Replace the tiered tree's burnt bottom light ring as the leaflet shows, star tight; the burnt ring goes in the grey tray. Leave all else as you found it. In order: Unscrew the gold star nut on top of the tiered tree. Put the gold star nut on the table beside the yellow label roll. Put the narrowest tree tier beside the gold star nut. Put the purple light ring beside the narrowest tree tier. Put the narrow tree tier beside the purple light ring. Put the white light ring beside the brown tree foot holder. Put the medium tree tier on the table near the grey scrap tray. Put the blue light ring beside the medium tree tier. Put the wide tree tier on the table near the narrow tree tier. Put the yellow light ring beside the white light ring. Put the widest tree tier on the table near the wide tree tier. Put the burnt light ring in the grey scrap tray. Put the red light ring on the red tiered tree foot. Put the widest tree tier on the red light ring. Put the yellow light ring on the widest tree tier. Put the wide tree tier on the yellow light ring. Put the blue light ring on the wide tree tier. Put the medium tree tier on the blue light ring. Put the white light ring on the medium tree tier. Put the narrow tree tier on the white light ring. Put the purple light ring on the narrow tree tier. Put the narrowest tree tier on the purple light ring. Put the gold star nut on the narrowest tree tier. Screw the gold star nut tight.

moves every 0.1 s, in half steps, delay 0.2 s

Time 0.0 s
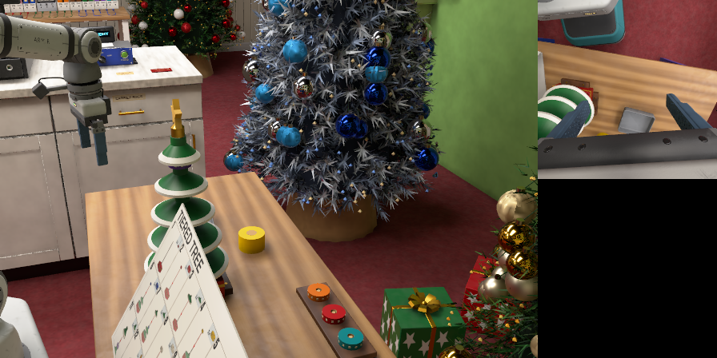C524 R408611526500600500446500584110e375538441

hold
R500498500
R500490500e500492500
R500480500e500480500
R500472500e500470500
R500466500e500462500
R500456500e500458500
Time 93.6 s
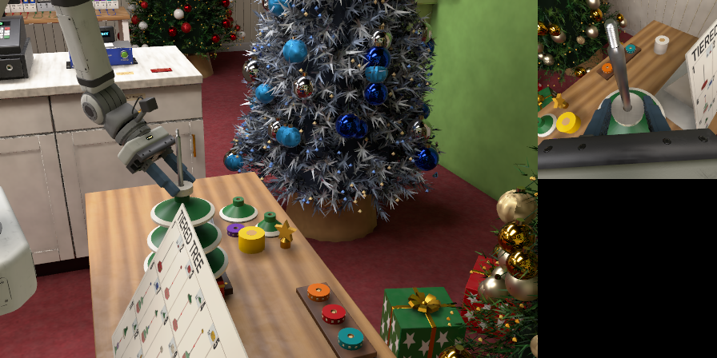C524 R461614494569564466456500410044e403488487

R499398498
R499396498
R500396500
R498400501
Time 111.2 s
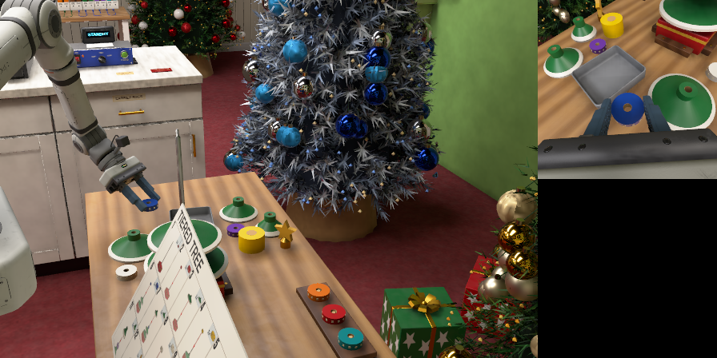C524 R428664562568564465455499411044e382549535

R501532497
R500518500
hold
R499504498
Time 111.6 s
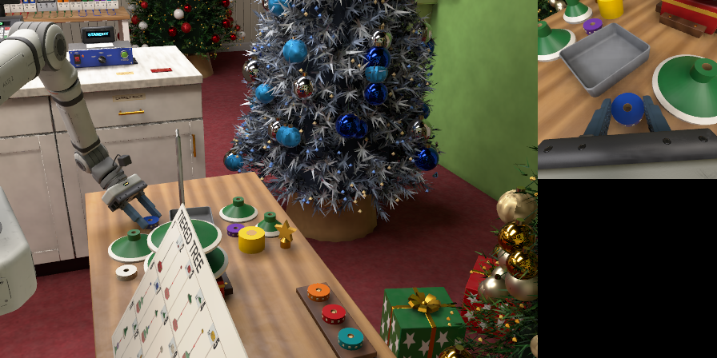C524 R428673563569564466455500410044e382556537

hold
hold
R499504498500500500511
hold
hold
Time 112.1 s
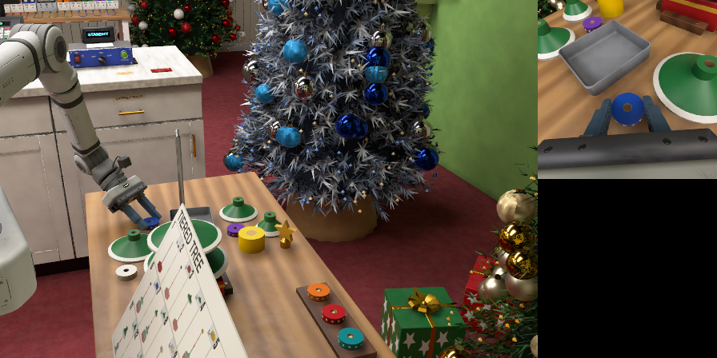C524 R428673563569564466455500410047e382556537

hold
R500494496498500501505
R500478496
R502452499
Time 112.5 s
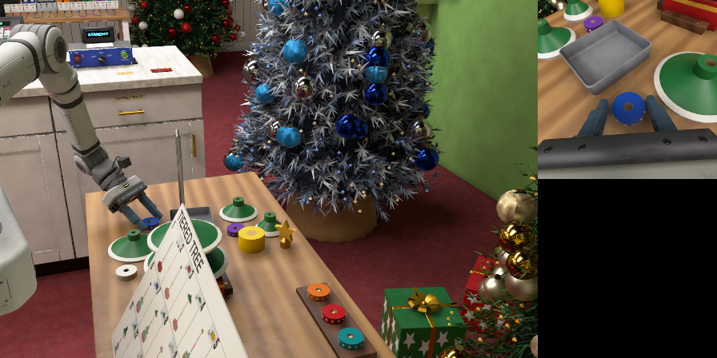C524 R428673563569564466456500410059e382556537

R500428500
R504418488
R511424468
R523436442500502500489
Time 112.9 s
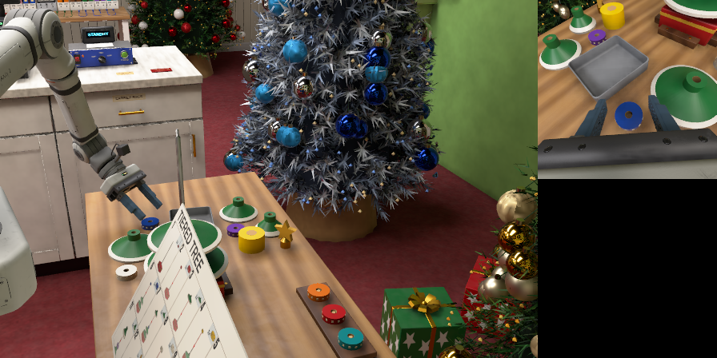C524 R428663563569564466456500410060e382548535

R532446420
R536452408500500500500
R539456405
R538456403
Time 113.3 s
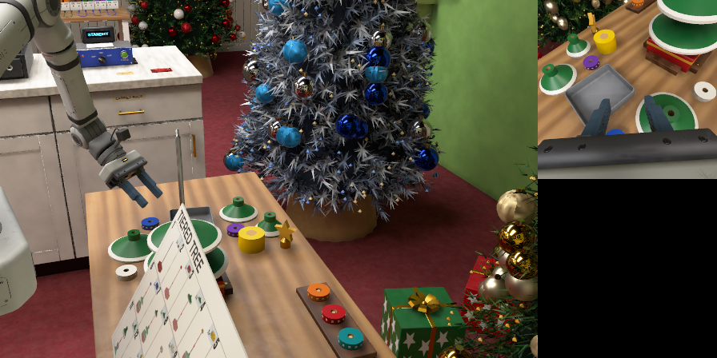C524 R434649547569564466456500410049e387527527

R538456403
R538454403
R538456403
R538456403
